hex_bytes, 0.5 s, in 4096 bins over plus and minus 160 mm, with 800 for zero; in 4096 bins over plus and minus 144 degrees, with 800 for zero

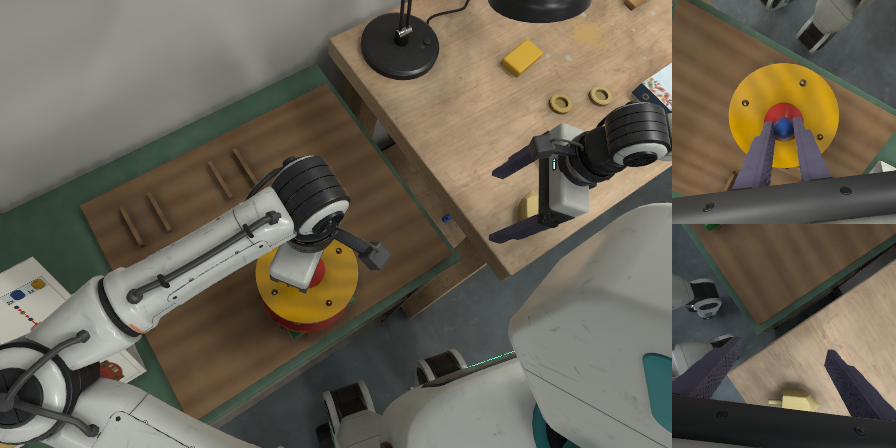R 329 718 307, -26 97 4, 16 0 99, 110. L 2 677 184, -1 100 0, -36 0 -93, 25. Base. Camera 871, 6 94 35, 100 -7 0

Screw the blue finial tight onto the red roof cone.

8008008008008008002397FF7F9803802801B6BE26800800800
